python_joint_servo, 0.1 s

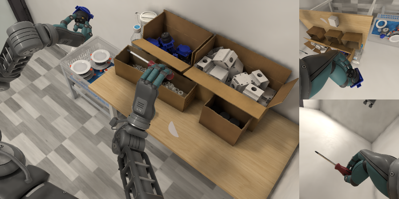R joints 53 79 -90 129 -82 -74 130, 505 -267 1021, 99 10 -1, 0 8 100, 18, tips 15 31 123, 22 64 125, 4 63 124, -13 62 121. L joints 30 9 -46 132 -21 -99 -88, 506 84 1025, 87 49 2, -37 62 69, 27, tips 15 -25 124, 24 -68 125, 7 -68 125, -11 -44 56. Torso joints 249. Base. Camera 91 -573 1579, 46 39 -80, 65 -76 0
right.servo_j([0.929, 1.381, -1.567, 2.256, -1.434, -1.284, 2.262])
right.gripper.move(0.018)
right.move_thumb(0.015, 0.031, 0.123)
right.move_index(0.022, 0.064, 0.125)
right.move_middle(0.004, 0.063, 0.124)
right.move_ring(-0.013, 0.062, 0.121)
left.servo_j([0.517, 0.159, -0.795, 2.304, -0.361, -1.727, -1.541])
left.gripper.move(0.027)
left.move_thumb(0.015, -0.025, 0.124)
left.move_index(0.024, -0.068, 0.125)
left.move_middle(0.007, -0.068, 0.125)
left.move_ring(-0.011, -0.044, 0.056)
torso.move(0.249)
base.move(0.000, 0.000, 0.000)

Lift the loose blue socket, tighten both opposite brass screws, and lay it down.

right.servo_j([0.920, 1.458, -1.557, 2.231, -1.464, -1.273, 2.366])
right.gripper.move(0.003)
right.move_thumb(0.018, 0.061, 0.110)
right.move_index(0.021, 0.045, 0.118)
right.move_middle(0.004, 0.056, 0.121)
right.move_ring(-0.012, 0.058, 0.120)
left.servo_j([0.495, 0.050, -0.713, 2.286, -0.370, -1.751, -1.395])
left.gripper.move(0.012)
left.move_thumb(0.017, -0.047, 0.118)
left.move_index(0.022, -0.056, 0.122)
left.move_middle(0.006, -0.057, 0.121)
